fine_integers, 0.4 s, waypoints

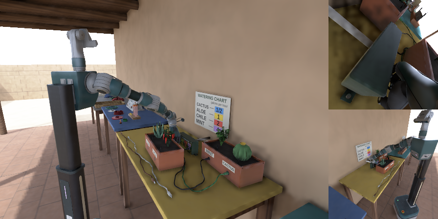R 515 -460 26, 2 12 -99, -72 -68 -10, 1, tips 16 35 105, 19 58 107, 7 45 62, -10 43 56, -22 42 51. Base. Camera -773 -872 626, 91 36 -23, 37 -93 -1
51458,-46004,2586,-27725,11898,417,98,1610,3541,10515,1851,5774,10679,674,4503,6246,-1005,4322,5574,-2189,4183,5099,0,0,0

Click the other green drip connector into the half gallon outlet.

51636,-46024,2763,-27724,11889,445,0,1981,4978,9805,2162,4379,9970,676,4506,6237,-1016,4348,5545,-2149,4187,5115,3,1,-3
